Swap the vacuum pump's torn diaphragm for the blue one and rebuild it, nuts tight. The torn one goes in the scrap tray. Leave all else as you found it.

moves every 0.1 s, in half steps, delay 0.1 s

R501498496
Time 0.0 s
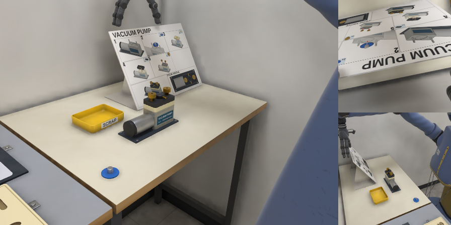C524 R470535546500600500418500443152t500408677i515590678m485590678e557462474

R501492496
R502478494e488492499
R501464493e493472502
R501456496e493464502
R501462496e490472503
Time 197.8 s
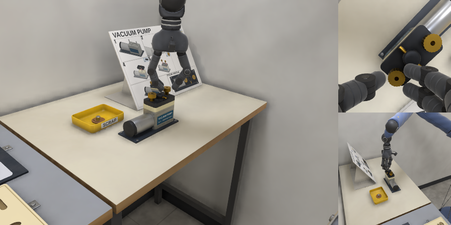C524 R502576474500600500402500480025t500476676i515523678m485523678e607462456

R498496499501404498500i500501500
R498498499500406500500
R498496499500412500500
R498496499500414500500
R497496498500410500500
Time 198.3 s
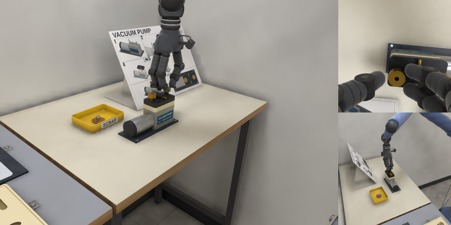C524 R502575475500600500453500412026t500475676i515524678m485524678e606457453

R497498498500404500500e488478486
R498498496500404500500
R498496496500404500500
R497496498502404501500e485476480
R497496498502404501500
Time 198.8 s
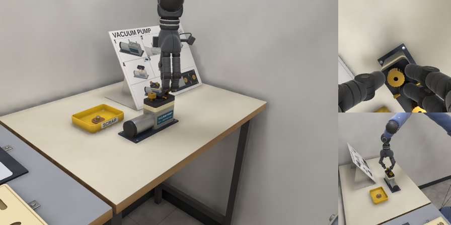C524 R501576475500600500542500409026t500475676i515524678m485524678e602450447

R498496496500402500500
R498496496500400500500e480474477
R499498494500400500500
R498496493502400501500
R499496494502398501500e480474474
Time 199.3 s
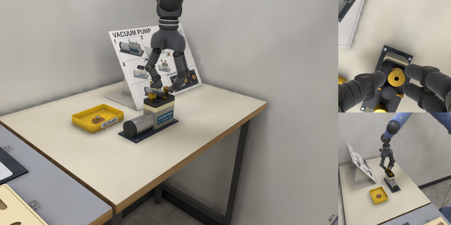C524 R500575474500600500598500482026t500475676i515524678m485524678e598442440

R501498496500398500500
R501498493500402500500
R501498496500406500500
R502498497500408500500e489494491
R501498496500410500500e499504504
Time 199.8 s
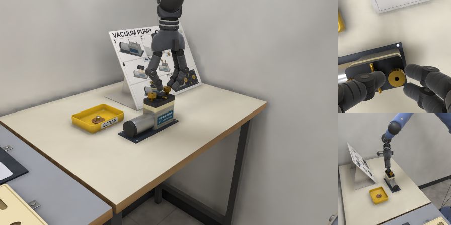C524 R501576474500600500573500569026t500475676i515524678m485524678e594435433

R502500497500410500500t500502500i500499500m500498500e499508507
R502500497500408500500t500508498i500494498m500493498e501506506
R501500496500422500500t500504500i500495500m500495500e501508508
R501498496500458500500t500504500m500495500e503514512
Rt500497501i500498501m500501501
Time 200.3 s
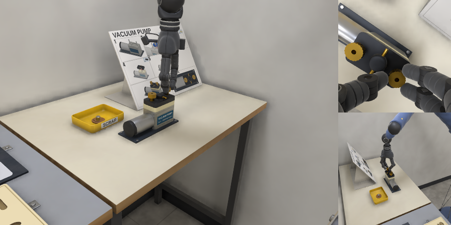C524 R501576473500600500511500599018t500480676i515520678m485519678e595436435

Rt500503499i500498499m500497499e500514513
Rt500511496i500493497m500492497
Rt500515494i500490496m500489496
R498498496500516500500t500511496i500492497m500492497e505522522
R497496498500556500500t500511496i500491497m500492497e519546543
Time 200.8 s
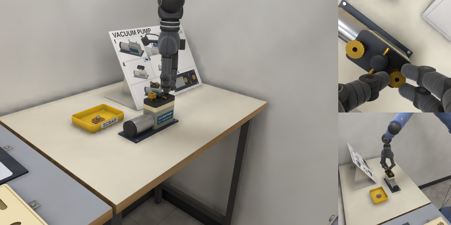C524 R501576473500600500515500599013t500482675i515519677m485517677e597438437

R497496500500588500500t500511496i500490497m500491497
R497496500502602501500t500514495i500488496m500490496
R496496499503604500500t500516494i500488496m500489496
R496496499500602500500t500517493i500488496m500489496
R497496500500600500500i500487495
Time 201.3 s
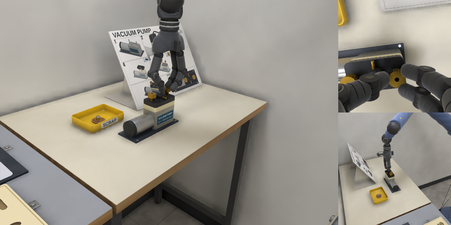C524 R500576474500600500588500548013t500482676i515518677m485516677e602449447

R499496502500600500500m500488496e504532524
R499496502500598500500
R500496500500596500500
R502496501500596500500e505530519
R502496501500598500500
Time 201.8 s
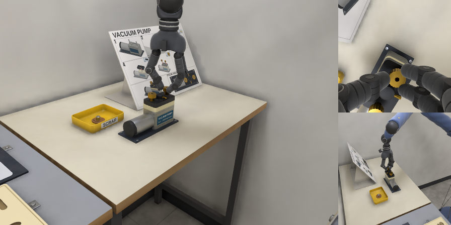C524 R500577474500600500591500458012t500482676i515518677m485516677e604457452

R503496500501598498500
R503496500501596498500e502528517
R503496500500596500500
R504496498500596500500
R502496497500596500500e503526512
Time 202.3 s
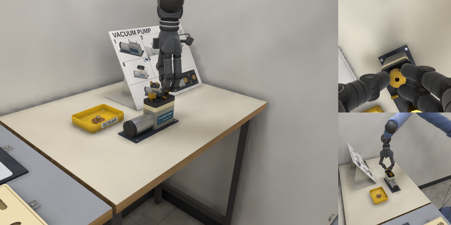C524 R501577475500600500520500402012t500482676i515518677m485516677e607465457

R502496497500596500500
R504496495500596500500
R504496495500596500500e500524513
R502496494500596500500
R502496494500596500500
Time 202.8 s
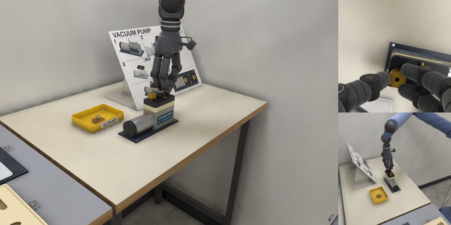C524 R502577475500600500434500425012t500482676i515518677m485516677e609471460

R502496494500594500500e500522510
R501496493500590500500
R499496492500588500500e498508503
R499496494500586500500e497490495
R498496493500586500500e497496498
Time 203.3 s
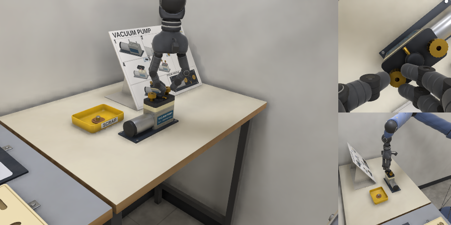C524 R502577474500600500400500502012t500482676i515518677m485516678e609472461

R498496493500590500500
R498496493499590502500e500522510
R497496495499586502500e500506503
R497496495500568500500
R498494496500534500500
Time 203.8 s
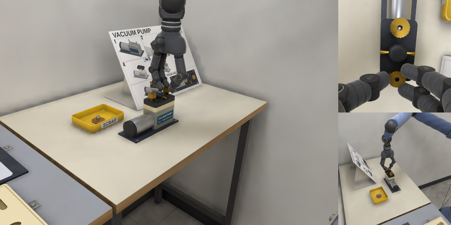C524 R502577474500600500431500573012t500482676i515518677m485516678e609474462

hold
R498496496
hold
Rt500509496i500493497m500493497e497494498
R498494496t500501500i500499500m500499500
R498492496t500499500i500501500m500501500e496484492
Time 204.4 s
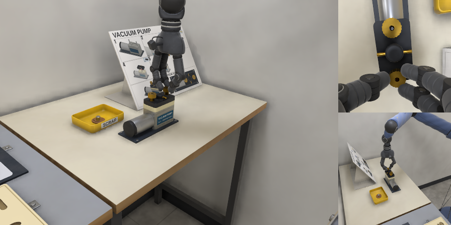C524 R502577474500600500434500575013t500482676i515518677m485516678e609473461

Rt500498500i500502500m500502500e497480490
R498492496502482501500t500497500i500504500m500504500
R500494497500442500500t500497500e496482492
R501496498501414498500i500502500m500503500
R503496500501404498500m500503500e496480489
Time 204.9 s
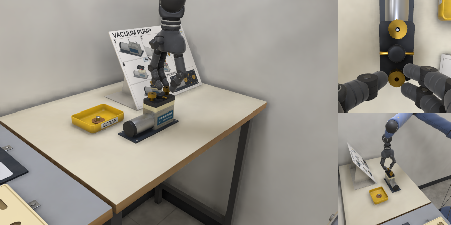C524 R502576474500600500415500553022t500477676i515522678m485521678e608467458

R500496500500404500500t500498500i500501500
R500494500500404500500e494480488
R500496500500404500500m500501500
R498496499500404500500t500499500e490478487
R498498499500404500500
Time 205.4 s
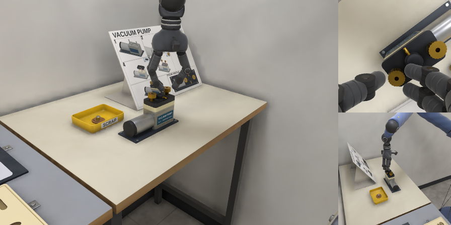C524 R502575474500600500406500465026t500475676i515523678m485524678e607460455

R498496499501408498500e494494495
R498496499501414498500
R498498499500412500500e490486490
R498498499500408500500
R497496498500406500500
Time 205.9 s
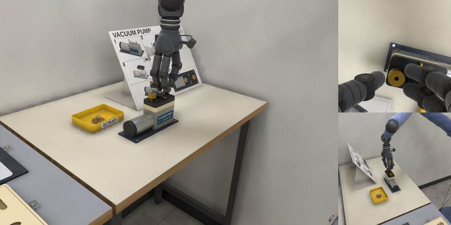C524 R502576475500600500468500405026t500475676i515523678m485524678e605455451

R495496496500404500500e485476483
R497498498500402500500
R498496496502404501500e485474480
R498498496502404501500
R498496496500400500500
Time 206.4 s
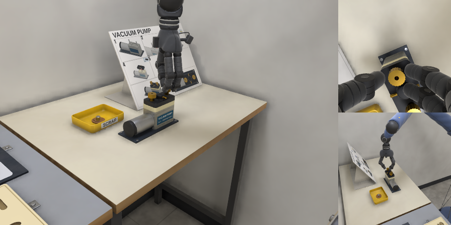C524 R501576475500600500556500417026t500475676i515524678m485524678e601447446

R498496496500400500500e480474477
R498498496500400500500
R498496493500398500500
R501498493500398500500e481474472
R499496494500400500500
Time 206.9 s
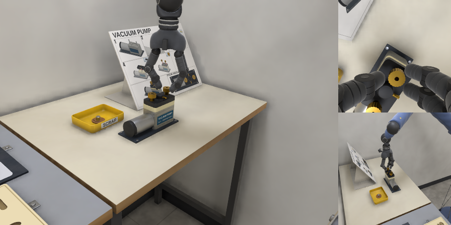C524 R500576474500600500600500500026t500475676i515524678m485524678e596439438

R501496496500404500500
R501498496500408500500e490488487
R502500494500408500500e497500500
R502500497500408500500t500501500i500499500m500498500e501506506
R502498497500408500500t500504499i500497499m500496499e501506506
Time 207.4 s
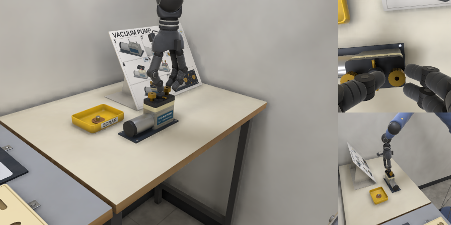C524 R501576474501600500561499579026t500475676i515524678m485524678e594435434

R501498496500410500500t500502500i500498500m500497500e501506506
R501498496500436500500t500504500i500496500m500495500e501510511
R500500497500474500500t500503501
Rt500504500i500496500m500495500e503516515
Rt500504500i500496500m500501500
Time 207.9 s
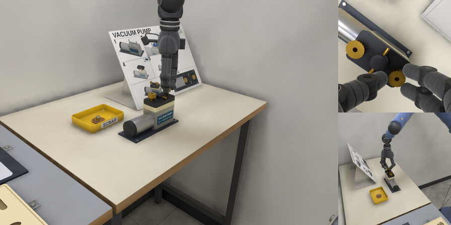C524 R501576474500600500510500599018t500479677i515520678m485519678e595436435

Rt500504498i500497499m500496498
Rt500511495i500492497m500490496
R498498496500530500500t500513494i500491496m500489496e514534534
R497498498500572500500t500512495m500489496
R498498499500596500500t500512495i500490496m500487496
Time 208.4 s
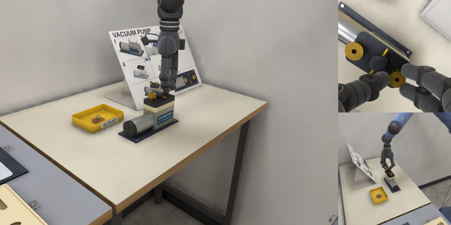C524 R501576473500600500527500596014t500482675i515518677m485518678e598442441

R498496499500602500500t500514494i500489496m500487495
R498496499500604500500t500517493i500488496m500486495
R498496499500602500500m500486495
R498496499500600500500i500487495
R498496499500598500500e504532521
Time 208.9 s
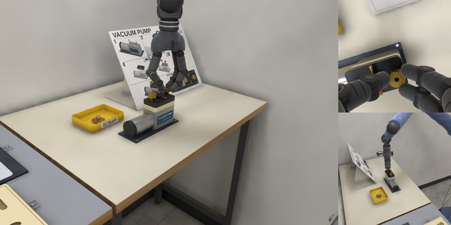C524 R501576474500600500595500532013t500482675i515517677m485517677e603452449

R500498500501596498500
R500496500501596498500
R500496500500598500500
R501496498500596500500e505530519
R501496498500596500500
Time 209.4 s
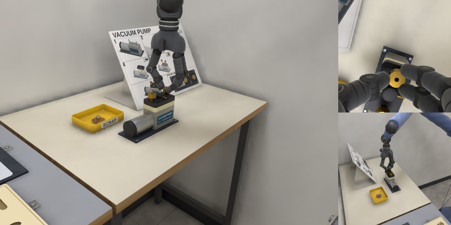C524 R501577475500600500582500443013t500482675i515517677m485517678e605459454

R501496498501596498500
R501496498501596498500e502526514
R502496497500596500500
R502496497500596500500
R502496497500598500500e502526514
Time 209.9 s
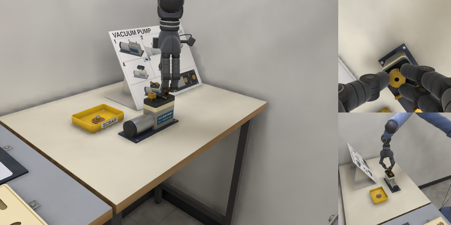C524 R501577475500600500503500400013t500482676i515517677m485517678e607467458

R502496497500598500500
R501496496500596500500
R501496496500596500500e501524511
R501496496500596500500
R501496496500596500500e500522510
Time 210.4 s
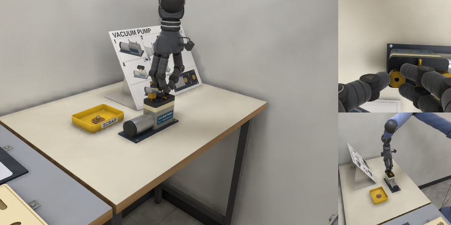C524 R502577475500600500422500438012t500482675i515517677m485517678e609472461

R499496494500592500500
R499496494500588500500e498496499
R499496494499586502500e499488494
R499496494502588501500
R499498494500590500500
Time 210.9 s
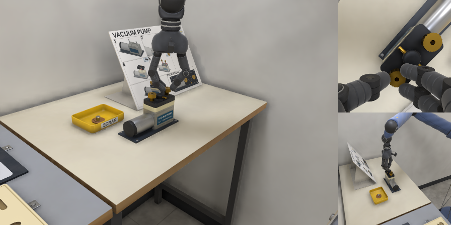C524 R502577474500600500402500519012t500482675i515517677m485517678e609473461

R498496496499588502500m500485494e501512506
R498496496502582501500e500500500
R498496496502552501500
R500496497500518500500
R500496497t500514494i500489496m500486494
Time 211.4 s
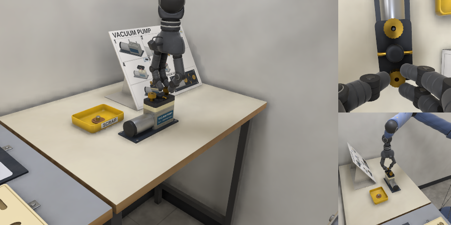C524 R502577474500600500434500575012t500482675i515517677m485517678e609474462

Rt500510496i500492497m500490496
hold
hold
Rm500489496
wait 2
R500494497t500506498i500495499m500494498e500492497
Rt500501500i500499500m500499500e498484493
R501492496t500499500i500501500m500501500
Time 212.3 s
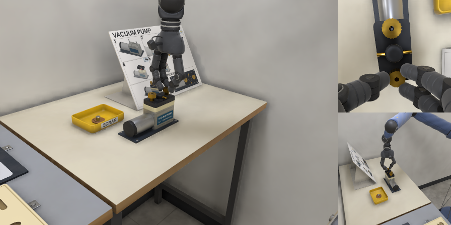C524 R502576474500600500434500575014t500481676i515518678m485517678e608472461

R501492496500494500500t500498500i500502500m500503500
R500494497500462500500t500496499i500504499m500503499
R501496498500426500500e498486493
R501496498500410500500t500497500m500504500
R500494500500406500500t500498501i500502501e497482490
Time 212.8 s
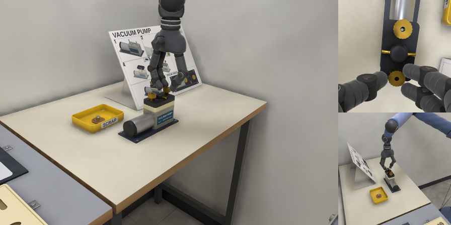C524 R502576474500600500411500545022t500477675i515522677m485521678e608469459

R500496500500406500500t500498501
R498496499500406500500e493480489
R498496499500406500500
R498496499501406498500t500499500
R498496499500404500500e491478485
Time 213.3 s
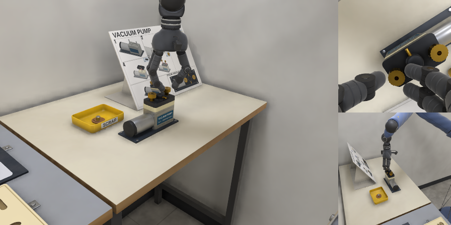C524 R502575474500600500409500458026t500475676i515524678m485524678e607463456

R498498499500402500500
R498496499502402501500
R497496498502404501500i500501500e488476486
R498498499501404498500
R497496498501402498500
